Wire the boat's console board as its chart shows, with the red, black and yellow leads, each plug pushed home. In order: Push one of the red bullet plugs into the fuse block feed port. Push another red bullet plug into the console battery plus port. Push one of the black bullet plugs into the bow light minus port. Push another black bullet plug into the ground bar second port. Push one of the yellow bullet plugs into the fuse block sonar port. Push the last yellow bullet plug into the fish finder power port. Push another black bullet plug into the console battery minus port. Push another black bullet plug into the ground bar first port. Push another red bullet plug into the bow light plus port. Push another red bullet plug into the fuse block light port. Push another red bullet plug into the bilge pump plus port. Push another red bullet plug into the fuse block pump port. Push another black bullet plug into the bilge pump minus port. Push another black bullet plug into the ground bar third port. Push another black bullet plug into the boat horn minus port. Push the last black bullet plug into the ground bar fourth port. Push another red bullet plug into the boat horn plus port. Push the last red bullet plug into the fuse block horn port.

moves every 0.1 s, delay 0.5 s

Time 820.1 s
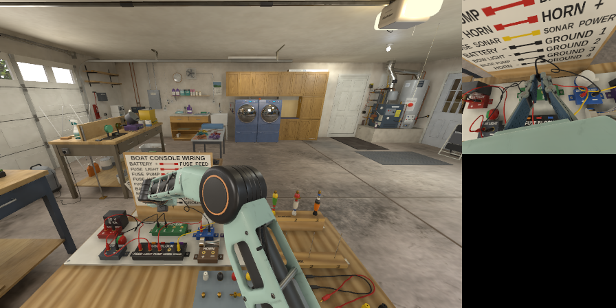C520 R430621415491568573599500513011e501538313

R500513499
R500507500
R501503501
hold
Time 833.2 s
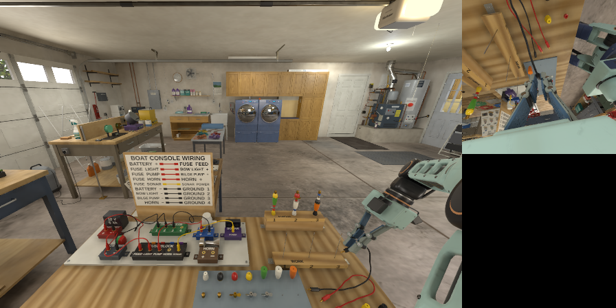C520 R600609349453588495512501401011e580528286

R502463499505489489500
R502462500505489489500
R501463500505489489500
R501461501506489488500
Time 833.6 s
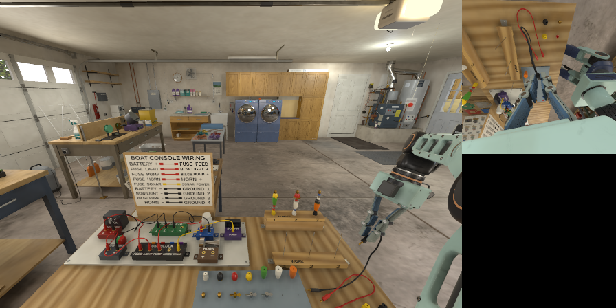C520 R605594346471595492527500404011e573522282

R501462501507489489500
R501462501507489490500
R501462501507489490500
R501462500508489490500
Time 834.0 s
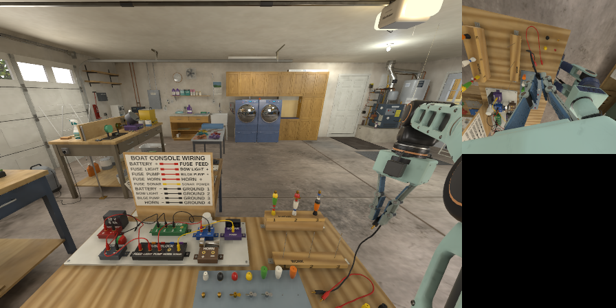C520 R607577346489599495544501410011e564517277

R501462500508490491500
R501462501508491492500
R501462501507492493500
R500461501505494495500
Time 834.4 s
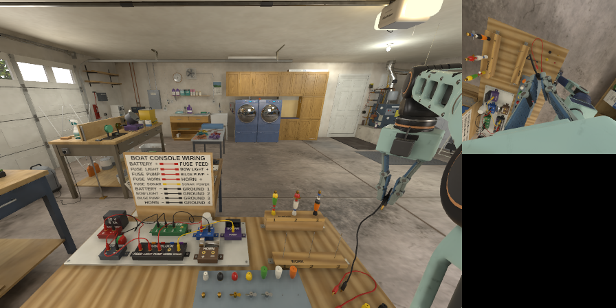C520 R607559346506600505559500419011e555513272

R500463501503496497500
R501467501502498499500
R501472500501499499500
R500479501
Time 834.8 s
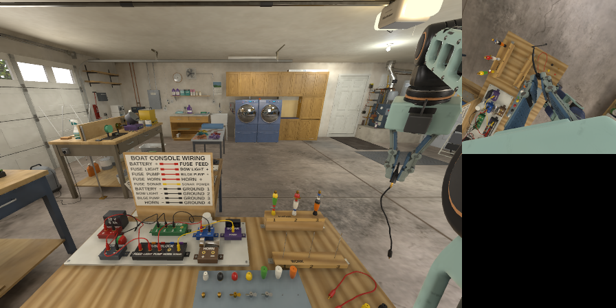C520 R607542346518596519571500429011e548510267

R499488501
R500495501
hold
hold
